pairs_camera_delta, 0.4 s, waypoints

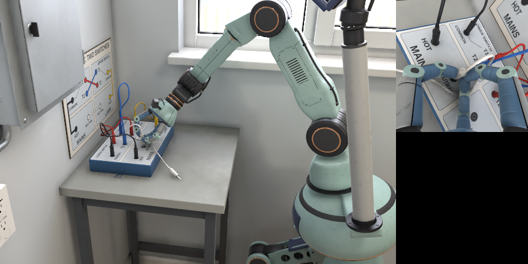R -186 24 1345, -66 75 -6, -49 -37 79, 7, tips 0 -16 132, 8 7 130, -4 8 130. Base. Camera 1465, 1 -90 -43

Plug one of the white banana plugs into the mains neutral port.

position x=+0 y=+5 z=+4 rotation rx=-0.5 ry=+2.3 rz=-1.8 grip=-7 thumb thumb_x=+0 thumb_y=+10 thumb_z=-6 index index_x=-7 index_y=-6 index_z=-5 middle middle_x=+4 middle_y=-9 middle_z=-6
